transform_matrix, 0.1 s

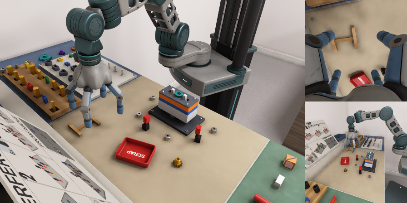R 624 250 78, 1 0 -100, -83 55 -1, 132, tips 0 -76 158, 75 0 158, 0 75 158, -75 0 158. Base. Camera 740 841 537, -38 -71 -60, -89 45 3
matrix: -0.552 -0.834 0.010 0.624 -0.834 0.552 0.000 0.250 -0.005 -0.008 -1.000 0.078; gripper: 0.132; thumb: 0.000 -0.076 0.158; index: 0.075 0.000 0.158; middle: 0.000 0.075 0.158; ring: -0.075 0.000 0.158
base: 0.000 0.000 0.000

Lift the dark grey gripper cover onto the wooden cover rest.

matrix: -0.636 -0.771 -0.003 0.579 -0.771 0.636 -0.004 0.261 0.004 0.000 -1.000 0.093; gripper: 0.135; thumb: 0.000 -0.077 0.158; index: 0.077 0.000 0.158; middle: 0.000 0.077 0.158; ring: -0.077 0.000 0.158
